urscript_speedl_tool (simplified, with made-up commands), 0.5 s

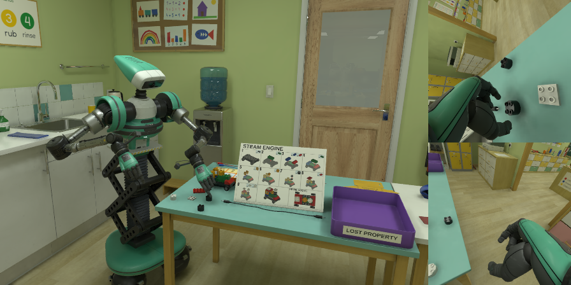R -325 503 1394, 38 91 17, 39 1 -92, 27, tips 15 18 124, 15 76 125, 6 44 74, -10 40 66, -22 39 59. L -22 613 1511, 44 90 6, -14 0 99, 31, tips 15 -15 124, 14 -78 125, 6 -44 74, -10 -40 66, -22 -39 60. Base. Camera 655, 0 23 97, 100 -1 0

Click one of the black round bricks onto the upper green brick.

right: speedl(in_tool([0.000, 0.000, 0.000, 0.00, 0.00, 0.00]), a=5)
right: rq_move(183)
right: set_thumb([0.000, 0.000, 0.000])
right: set_index([0.000, 0.000, 0.000])
right: set_middle([0.000, 0.000, 0.000])
right: set_ring([0.000, 0.000, 0.000])
right: set_little([0.000, 0.000, 0.000])
left: speedl(in_tool([0.019, -0.002, 0.036, 0.00, 0.00, 0.00]), a=5)
left: rq_move(173)
left: set_thumb([0.000, 0.000, 0.000])
left: set_index([0.000, 0.000, 0.000])
left: set_middle([0.000, 0.000, 0.000])
left: set_ring([0.000, 0.000, 0.000])
left: set_little([0.000, 0.000, 0.000])
set_base([0.000, 0.000, 0.000])
